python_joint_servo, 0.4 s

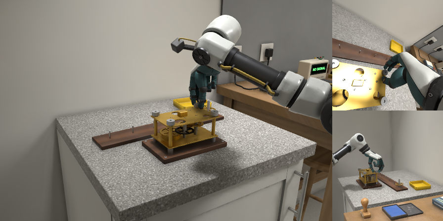R joints 20 24 93 -4 -88 47, 501 -447 976, 1 1 -100, 63 -78 -1, 22, tips 15 28 124, 24 65 125, 6 66 126, -10 40 66, -21 39 59. Torso joints 440. Base. Camera 198 306 1227, 45 -83 -32, -88 -48 0
arm.servo_j([0.346, 0.411, 1.620, -0.068, -1.530, 0.828])
arm.gripper.move(0.022)
arm.move_thumb(0.015, 0.028, 0.124)
arm.move_index(0.024, 0.065, 0.125)
arm.move_middle(0.006, 0.066, 0.126)
arm.move_ring(-0.010, 0.040, 0.066)
arm.move_little(-0.021, 0.039, 0.059)
torso.move(0.440)
base.move(0.000, 0.000, 0.000)

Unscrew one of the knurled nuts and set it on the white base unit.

arm.servo_j([0.616, 0.237, 1.207, -0.463, -1.839, 1.502])
arm.gripper.move(0.013)
arm.move_thumb(0.015, 0.032, 0.125)
arm.move_index(0.024, 0.060, 0.125)
arm.move_middle(0.006, 0.060, 0.126)
arm.move_ring(-0.010, 0.040, 0.065)
